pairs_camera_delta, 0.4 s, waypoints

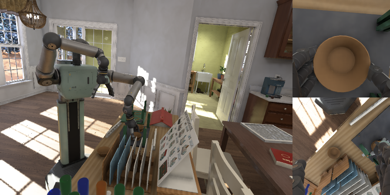R -318 -19 1177, -9 96 27, 73 -12 67, 126, tips 0 -75 145, 23 74 147, 0 74 147, -23 74 147. L -92 316 1346, 25 94 25, -11 29 -95, 76, tips 0 50 145, 23 -46 146, 0 -44 147, -23 -34 146. Base. Camera 709, 9 -96 -27

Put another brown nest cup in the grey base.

R: position x=+0 y=+0 z=+0 rotation rx=+0.0 ry=+0.1 rz=-0.1 | L: position x=+0 y=+0 z=+0 grip=+3 thumb thumb_x=+0 thumb_y=+2 thumb_z=+0 index index_x=+0 index_y=-1 index_z=+0 middle middle_x=+0 middle_y=-1 middle_z=+0 ring ring_x=+0 ring_y=-2 ring_z=+0 | base forward=+0 left=+0 turn_left=+0.0
